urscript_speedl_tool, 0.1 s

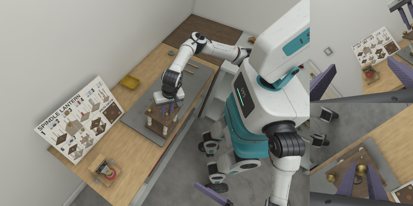R 70 765 478, 0 100 1, -97 0 -26, 26. L 135 697 82, -83 7 55, 53 40 75, 128. Base. Camera 1012, 1 82 58, 100 -2 0

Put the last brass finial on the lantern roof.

speedl(in_tool([0.005, 0.000, 0.057, 0.00, 0.00, 0.00]), a=5) # right
rq_move(228) # right
speedl(in_tool([0.000, 0.000, 0.000, 0.00, 0.00, 0.00]), a=5) # left
rq_move(0) # left
set_base([0.000, 0.000, 0.00])
